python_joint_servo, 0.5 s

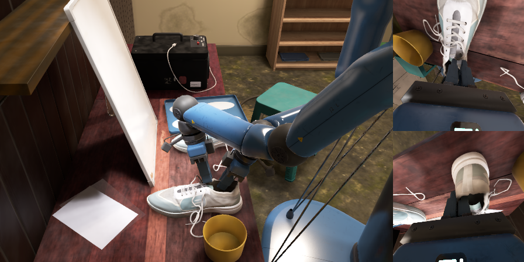R joints -44 -7 97 -15 -70 40, 395 15 57, 42 6 -91, -12 99 1, 8. L joints -27 23 67 -1 -112 -140, 441 36 93, -34 19 -92, 19 -95 -27, 11. Torso joints 497. Base. Camera 293 772 825, 19 -78 -60, -97 -25 1
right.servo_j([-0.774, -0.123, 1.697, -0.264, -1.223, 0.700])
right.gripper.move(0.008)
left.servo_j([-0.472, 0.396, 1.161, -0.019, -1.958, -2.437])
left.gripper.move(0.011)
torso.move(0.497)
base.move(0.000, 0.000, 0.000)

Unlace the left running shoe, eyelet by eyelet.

right.servo_j([-0.770, -0.123, 1.686, -0.263, -1.216, 0.699])
right.gripper.move(0.000)
left.servo_j([-0.445, 0.524, 0.902, -0.031, -1.910, -2.464])
left.gripper.move(0.010)
